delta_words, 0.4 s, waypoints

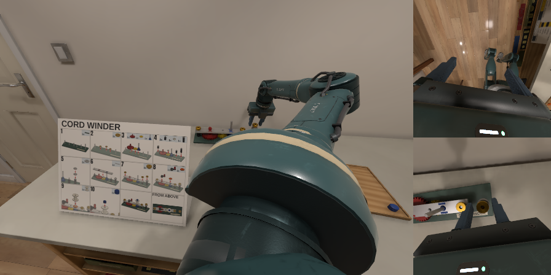R 248 391 703, -3 95 30, 100 2 3, 42. L -374 152 -242, 0 100 0, 41 0 91, 110. Base. Head -66 34. Camera 490, 0 56 83, 100 0 0

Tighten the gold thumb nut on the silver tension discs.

R up 9 tipnear 2 ccw 1 L right 0 B500500500
